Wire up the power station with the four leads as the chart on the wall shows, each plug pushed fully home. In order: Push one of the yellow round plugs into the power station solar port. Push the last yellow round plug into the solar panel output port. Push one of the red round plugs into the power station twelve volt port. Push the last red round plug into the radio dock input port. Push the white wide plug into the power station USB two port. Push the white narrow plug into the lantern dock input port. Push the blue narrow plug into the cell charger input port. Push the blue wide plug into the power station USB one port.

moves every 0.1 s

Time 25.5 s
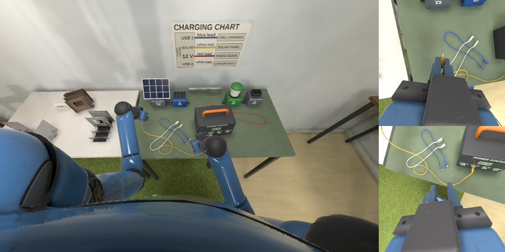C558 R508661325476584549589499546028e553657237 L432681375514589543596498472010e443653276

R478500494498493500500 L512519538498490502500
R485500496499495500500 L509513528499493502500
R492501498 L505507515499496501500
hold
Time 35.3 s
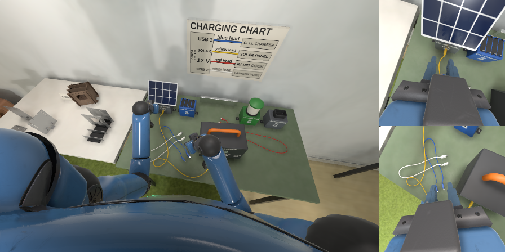C558 R501661324473585546585499552028e552656240 L447667386502574567600502495028e448654273

L495475491509496499500
L497488497505498500500
L499498500
hold
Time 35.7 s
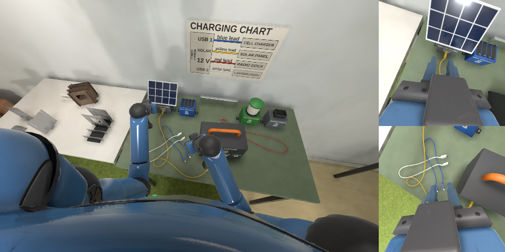C558 R501661324473585546585499552028e552656240 L446662384500570572600502498028e448655268

hold
hold
hold
R500501499
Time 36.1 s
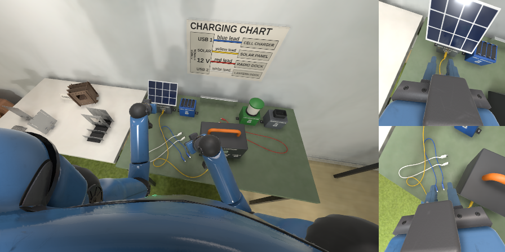C558 R501661324473585546585499552028e552656240 L446662384500570572600502497028e448655269

hold
hold
B500499501
B500492506
B500480515
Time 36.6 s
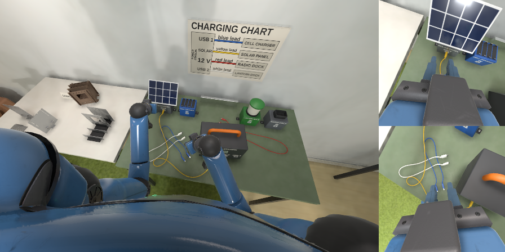C558 R502661324473585545585499552028e552656239 L447662384501570572600502498028e449655269

R502501499 B501467524
B501457531
B501451534
B502451535
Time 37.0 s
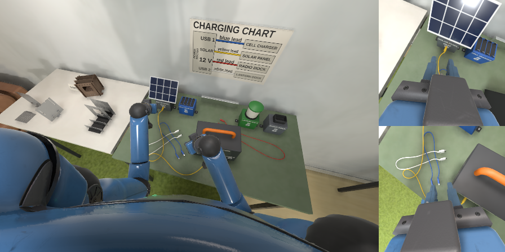C558 R501661324473585546585499552028e548656240 L446661384500570572600502497028e446655270

B502457532
B501467525
B500479516
hold
